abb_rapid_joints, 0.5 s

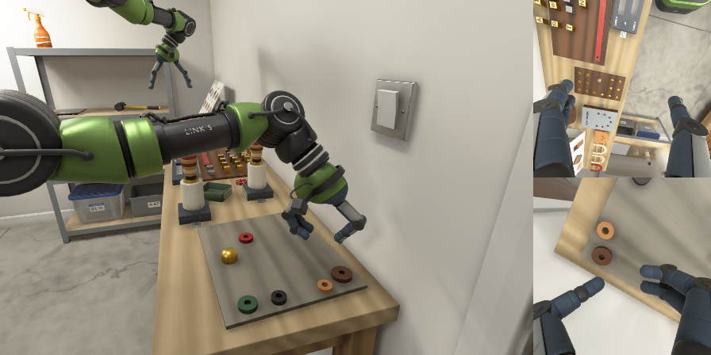R joints -7 21 73 -36 -68 -111, 670 -206 76, 15 4 -99, -60 80 -6, 44, tips 0 -31 129, 12 30 131, -12 30 131. L joints 43 76 11 -29 -115 -48, 533 707 297, 0 0 -100, -100 0 0, 126, tips 0 75 145, 12 -74 147, -12 -74 147. Torso joints 780. Base. Camera 385 -601 383, 37 86 -36, 92 -40 0
T_ROB_R: MoveAbsJ [-6.7,21.1,73.4,-35.6,-67.5,-111.1], vmax, fine, tool0;
T_ROB_R: g_MoveTo 43.5;
T_ROB_R: Set_thumb [0.0,-30.7,129.1];
T_ROB_R: Set_index [11.5,29.8,131.1];
T_ROB_R: Set_middle [-11.5,30.1,131.1];
T_ROB_L: MoveAbsJ [43.0,75.5,10.5,-28.8,-114.6,-48.4], vmax, fine, tool0;
T_ROB_L: g_MoveTo 126.1;
T_ROB_L: Set_thumb [0.0,75.2,145.4];
T_ROB_L: Set_index [11.5,-74.1,146.5];
T_ROB_L: Set_middle [-11.5,-74.1,146.5];
Set_torso [779.5];
Set_base [0.0,0.0,0.0];

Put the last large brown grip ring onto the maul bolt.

T_ROB_R: MoveAbsJ [-3.5,26.0,60.5,-38.3,-61.7,-104.8], vmax, fine, tool0;
T_ROB_R: Set_thumb [0.0,-30.8,129.1];
T_ROB_R: Set_index [11.5,29.9,131.0];
T_ROB_R: Set_middle [-11.5,30.7,131.0];
T_ROB_L: MoveAbsJ [43.0,75.7,10.2,-28.7,-114.5,-48.4], vmax, fine, tool0;
Set_base [-0.1,-0.1,0.0];
